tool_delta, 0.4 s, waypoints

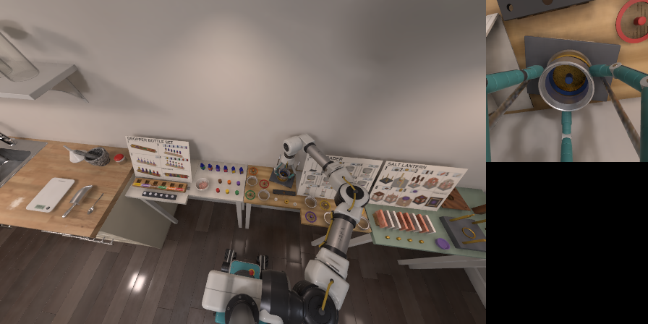R 274 942 559, 6 100 1, -66 3 75, 71, tips 0 -42 199, 36 20 199, -37 21 199. Base. Camera 1879, 0 82 57, 100 0 0

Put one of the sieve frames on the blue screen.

R500500508500500500485t499511499i488493498m515489497 B500500500
